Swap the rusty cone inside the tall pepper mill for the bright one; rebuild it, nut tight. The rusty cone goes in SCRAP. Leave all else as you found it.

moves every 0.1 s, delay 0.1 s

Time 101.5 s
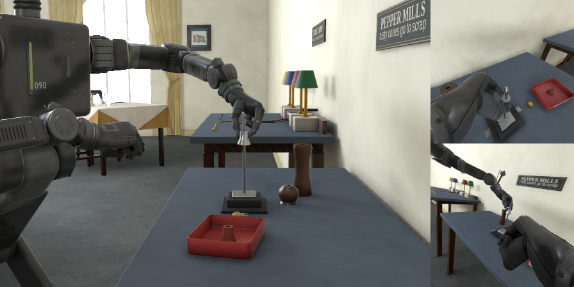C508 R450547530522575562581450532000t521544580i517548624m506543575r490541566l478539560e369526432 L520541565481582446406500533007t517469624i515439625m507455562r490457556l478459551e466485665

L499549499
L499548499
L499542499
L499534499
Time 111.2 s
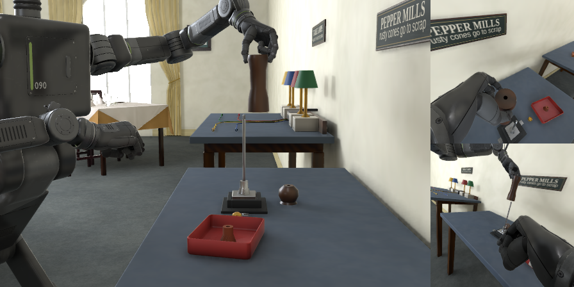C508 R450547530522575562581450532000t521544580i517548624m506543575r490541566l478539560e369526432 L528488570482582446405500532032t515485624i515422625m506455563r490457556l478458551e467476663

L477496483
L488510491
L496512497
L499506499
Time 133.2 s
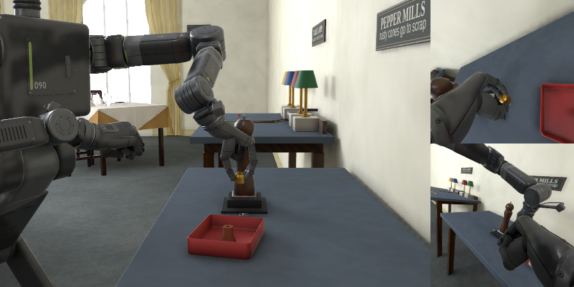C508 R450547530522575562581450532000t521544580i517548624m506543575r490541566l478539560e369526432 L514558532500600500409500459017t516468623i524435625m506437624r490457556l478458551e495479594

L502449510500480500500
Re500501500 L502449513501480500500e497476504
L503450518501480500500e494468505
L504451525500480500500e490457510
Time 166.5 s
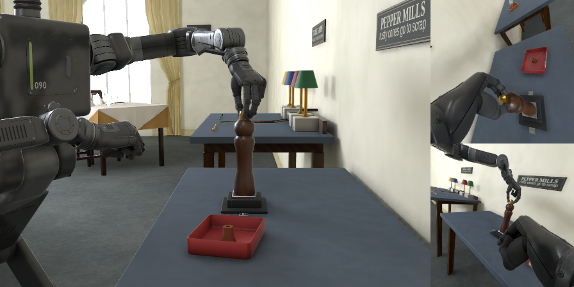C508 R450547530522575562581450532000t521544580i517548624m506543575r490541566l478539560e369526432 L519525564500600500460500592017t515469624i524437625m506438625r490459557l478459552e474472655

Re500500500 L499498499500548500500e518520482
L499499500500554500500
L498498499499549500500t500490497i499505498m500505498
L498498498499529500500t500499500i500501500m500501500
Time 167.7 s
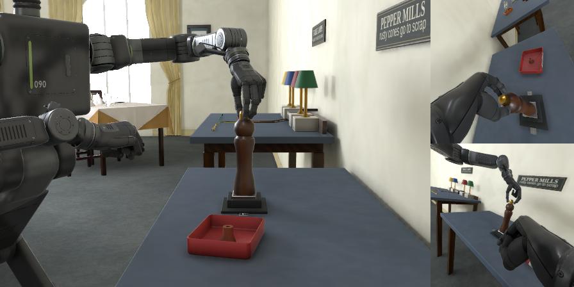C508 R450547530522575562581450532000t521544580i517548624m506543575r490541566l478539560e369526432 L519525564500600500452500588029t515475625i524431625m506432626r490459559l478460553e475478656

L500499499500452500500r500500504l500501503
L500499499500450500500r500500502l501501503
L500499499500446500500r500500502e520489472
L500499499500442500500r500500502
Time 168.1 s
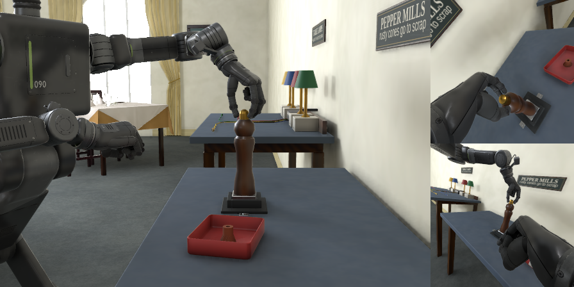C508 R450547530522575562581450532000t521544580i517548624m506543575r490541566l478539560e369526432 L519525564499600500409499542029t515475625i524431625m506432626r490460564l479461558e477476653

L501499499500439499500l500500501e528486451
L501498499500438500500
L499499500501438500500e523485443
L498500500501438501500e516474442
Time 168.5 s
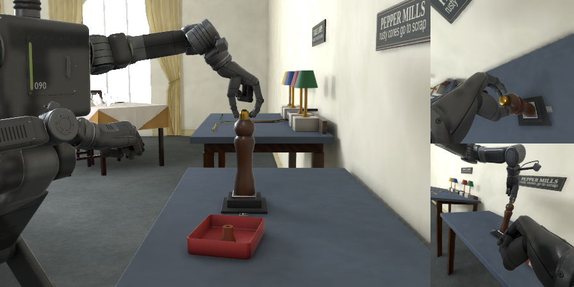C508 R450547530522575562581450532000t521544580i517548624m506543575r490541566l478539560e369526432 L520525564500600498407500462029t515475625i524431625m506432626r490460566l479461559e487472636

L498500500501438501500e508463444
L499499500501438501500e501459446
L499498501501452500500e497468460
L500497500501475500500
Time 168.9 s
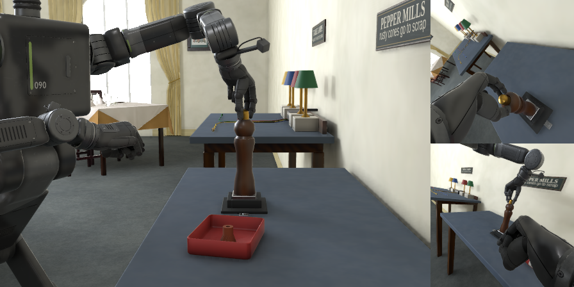C508 R450547530522575562581450532000t521544580i517548624m506543575r490541566l478539560e369526432 L519525564500600500464500407029t515475625i524431625m506432626r490460566l479461559e491460615

L499498501500493500500
Lt500498500m500501500
Lt500493500i500505500m500506500
hold
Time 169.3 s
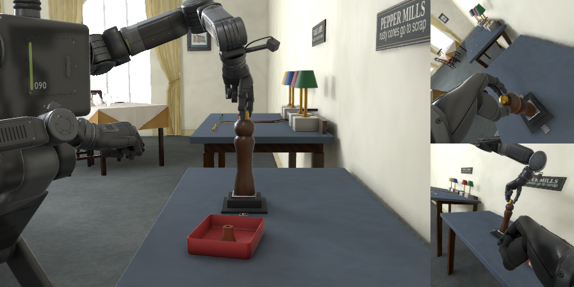C508 R450547530522575562581450532000t521544580i517548624m506543575r490541566l478539560e369526432 L519525564500600500477500403028t515474625i524431625m506432626r490460566l479461559e490456610

Lt500494500i500505500m500506500
Lt500500499i500505500m500506500
Li500505500m500501499
Lt501492498i499502499m500503498
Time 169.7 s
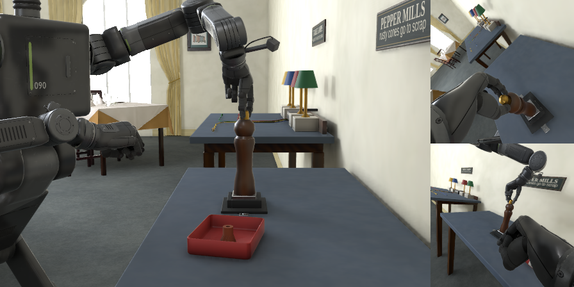C508 R450547530522575562581450532000t521544580i517548624m506543575r490541566l478539560e369526432 L519525564500600500476500403020t515472625i524437626m507438627r490460566l479461559e490456610

Lt501484496i499503498m500505497r500500498l500499498
Lt502480495i499505498m499507497r500500497l501500497
Lt501484496i499505499m499506498l501500497
Lr500500497l501499497
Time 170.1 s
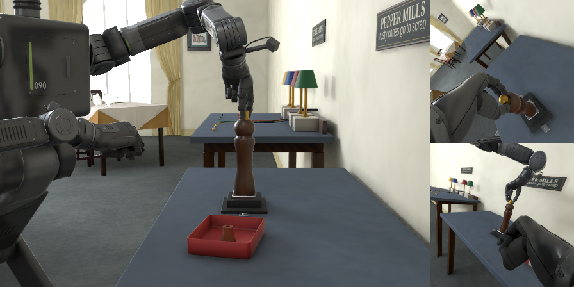C508 R450547530522575562581450532000t521544580i517548624m506543575r490541566l478539560e369526432 L519525564500600500476500403017t515469625i524437625m506438625r490460564l479461557e490456610

Lt501486496m500507497r500500497l500500498
Li499506498l500500498
Lr499500497l500500498
L499499501500503500500t502483495i499507498m500508497l500499498
L500499501500515500500t502480493i499508497m500510496r500499497l500499498
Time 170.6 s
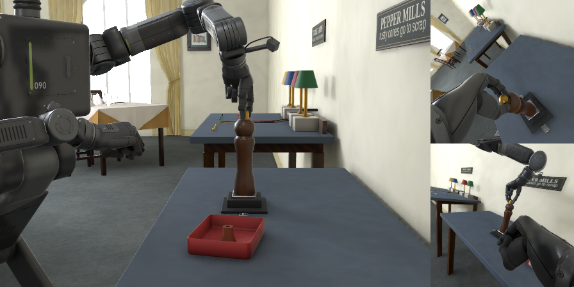C508 R450547530522575562581450532000t521544580i517548624m506543575r490541566l478539560e369526432 L519525564500600500476500403017t515469625i524437625m506438625r490460560l479460554e490456610

L500499501500528500500t502479493
L500499501500536500500i498509497r500499498l500499499
L500499501500538500500r500499499l500499499e493496526
L500499501500538500500
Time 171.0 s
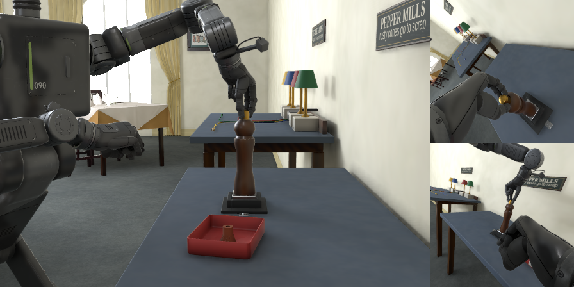C508 R450547530522575562581450532000t521544580i517548624m506543575r490541566l478539560e369526432 L519525564500600500447500415017t515469625i524438625m507438625r490459557l478459552e489455616

L500499501500537500500r499499499
L500499500500538500500t501477492i499510497m499511496r499499499e491504533
L500499500499537500500t501474490i499512496m499512495
L499499500499538500500t500477492i499510497m499511496r500499499
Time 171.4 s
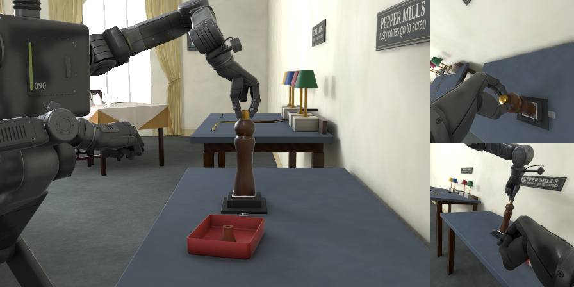C508 R450547530522575562581450532000t521544580i517548624m506543575r490541566l478539560e369526432 L519525564500600500413500452017t516469625i524437625m506438625r490458556l478459551e486455627

L499499500500538500500t500480493i498509497m500509496
L500499500500538499500e487521537
L500499499500536499500t499478493i498510497m500509496
L500499499499527500500t498475491i499511496m500510495
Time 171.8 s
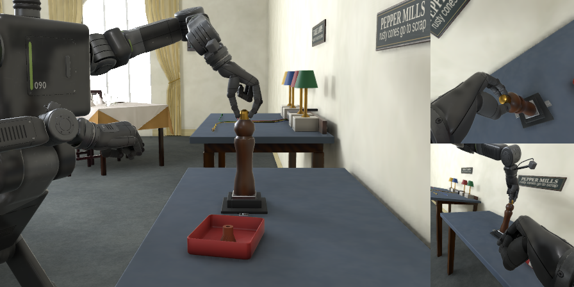C508 R450547530522575562581450532000t521544580i517548624m506543575r490541566l478539560e369526432 L519525564500600500400500501016t517469625i524437625m506439625r490457556l478459551e481461641

L500499499500489500500t497474490i499512496m500511495e504493490
hold
L500499498
hold
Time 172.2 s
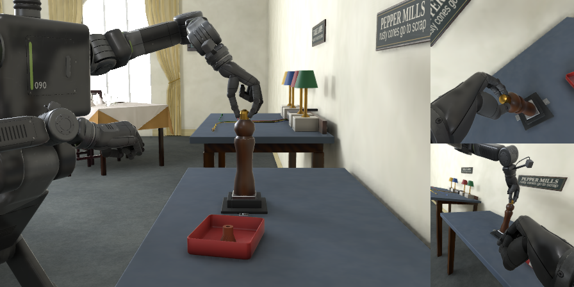C508 R449547530522575562581450532000t521544580i517548624m506543575r490541566l478539560e369526432 L519525564500600500400500505016t515469624i525438625m506438625r490457556l478459551e481461642

hold
L500499500500511500500t501473489i497512496m500513494
L500499500500522500500
L500499500500529500500
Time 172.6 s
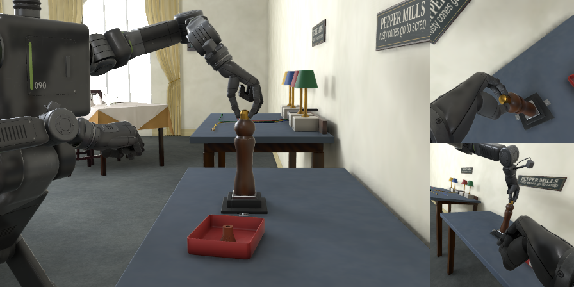C508 R450547530522575562581450532000t521544580i517548624m506543575r490541566l478539560e369526432 L519525564500600500400500507016t515469624i524438625m506438625r490457556l478459551e481462643

L500499500500499500500t498473489i498514495
hold
hold
hold
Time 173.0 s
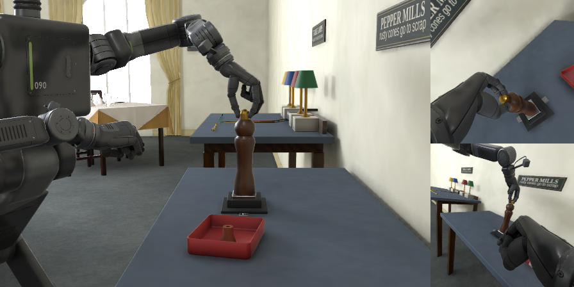C508 R450547530522575562581450532000t521544580i517548624m506543575r490541566l478539560e369526432 L519525565500600500401500516016t516469624i524437625m507438625r490457556l478459551e480464645

hold
L499499499500507500500
L499499498500514500500
L499499498500517500500e493503512
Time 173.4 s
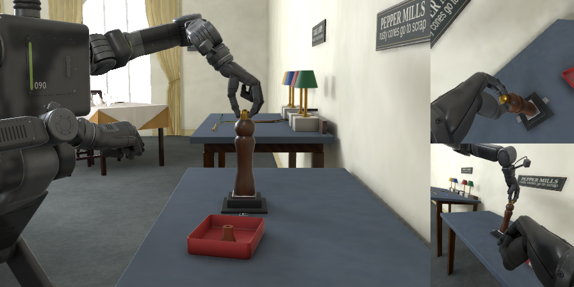C508 R450547530522575562581450532000t521544580i517548624m506543575r490541566l478539560e369526432 L519525564500600500402500518016t516469624i524437625m507438625r490457556l478459551e480464646

L500499499500517500500t496473489
L500499499500494500500
hold
L499499498
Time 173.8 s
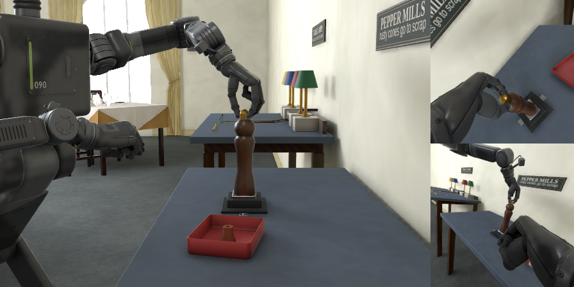C508 R450547530522575562581450532000t521544580i517548624m506543575r490541566l478539560e369526432 L519525565500600500405500531016t517469625i524437625m507439625r490457556l478459551e478465648

hold
hold
hold
Lt498486496i499506498m500507498
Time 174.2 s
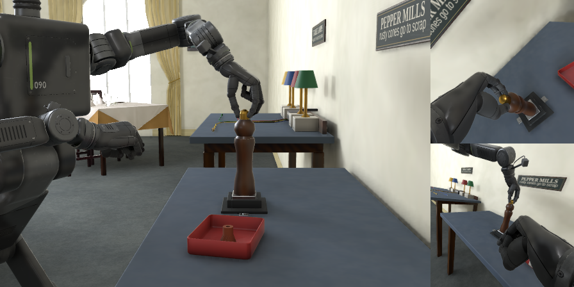C508 R450547530522575562581450532000t521544580i517548624m506543575r490541566l478539560e369526432 L519525564500600500403500523016t515469624i524438625m507438625r490457556l478459551e479464647

Lt501500500i500501500m500501500
Lt500501500i500499500m500499500
Lt500501500i500498500m500498500
Li500497500m500497500
Lt499501500i500497500m500497500
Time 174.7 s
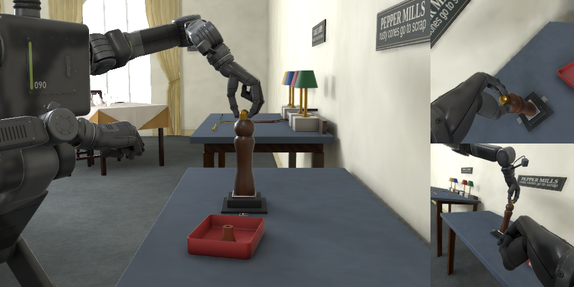C508 R450547530522575562581450532000t521544580i517548624m506543575r490541566l478539560e369526432 L519525564500600500403500524020t516472625i524436625m507437626r490457556l478459551e479464647

Lt499503499m500496500
hold
Lr500501501l500500501
Lt500501500r500502504l500500503
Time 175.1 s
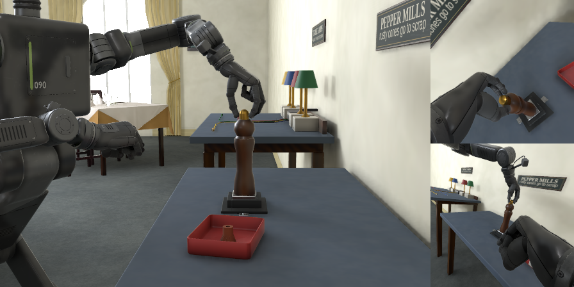C508 R450547530522575562581450532000t521544580i517548624m506543575r490541566l478539560e369526432 L519525564500600500403500524026t515474624i524433625m507433626r490457556l478459551e479464647

L499493500t500505500i500494500m500495499l500501503
L499483500t500505500i499493500m500494499r500501506l501502505
L498470503500501500500m500495500l500501503
L495460509500502500500r500501504l500500503
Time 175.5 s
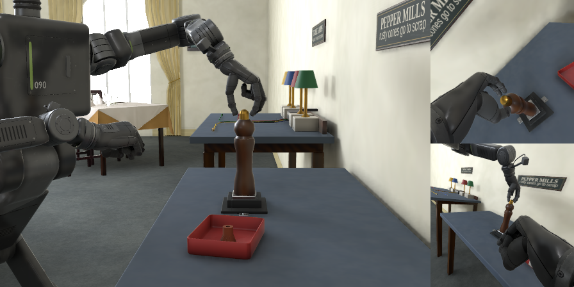C508 R450547530522575562581450532000t521544580i517548624m506543575r490541566l478539560e369526432 L519523564500600501403500524035t515478624i524429625m507428625r490459561l478460555e479464647

L490459519500504500500t500505500i500495500m500495500r500500502l500500502
L485465529500506500500t500510500i500490500m500490500r500500502
L484475532500506500500t500510500i500490500m500490500r500500502l501500501
L486482527500505500500i500494500l501500501
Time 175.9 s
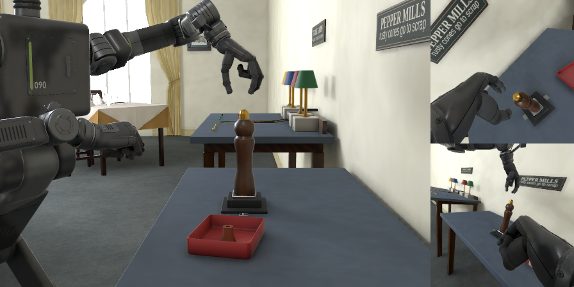C508 R450547530522575562581450532000t521544580i517548624m506543575r490541566l478539560e369526432 L516508571500600500404500528048t515484624i524422625m507422625r490460565l478460558e473464655

L491489516500504500500
L496495506l500501501
hold
hold
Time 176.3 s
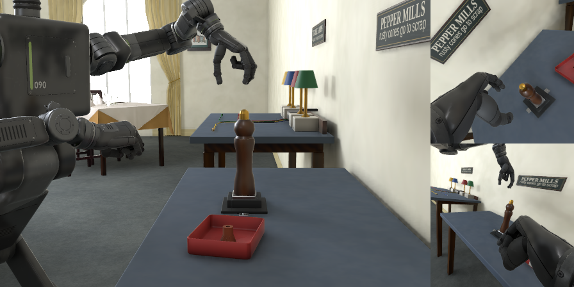C508 R449547530522575562581450532000t521544580i517548624m506543575r490541566l478539560e369526432 L512503579500600500406500534060t515491624i524416625m507415625r490460566l479461559e467469662

hold
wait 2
L500499498
hold
hold
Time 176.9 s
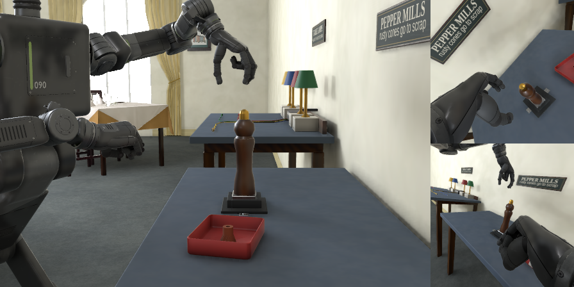C508 R450547530522575562581450532000t521544580i517548624m506543575r490541566l478539560e369526432 L512503579500600500406500534060t515491624i524416625m507415625r490460566l478461560e467469662

L500499499
hold
hold
hold
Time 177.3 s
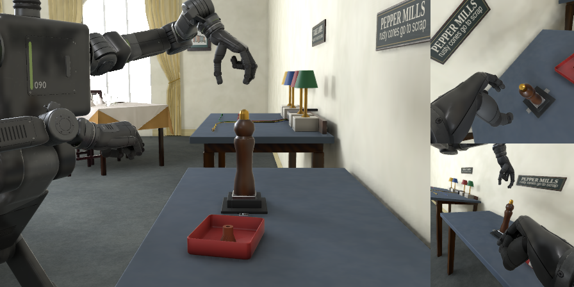C508 R450547530522575562581450532000t521544580i517548624m506543575r490541566l478539560e369526432 L513503578500600500406500534060t515491624i524416625m507415625r490460566l478461560e467468662

hold
hold
hold
hold
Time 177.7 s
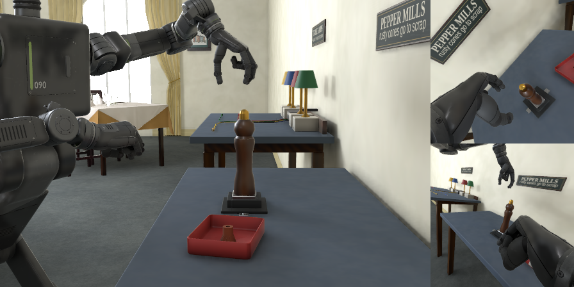C508 R450547530522575562581450532000t521544580i517548624m506543575r490541566l478539560e369526432 L513503578500600500406500534060t515491624i524416625m507415625r490460566l478461560e467468662

done
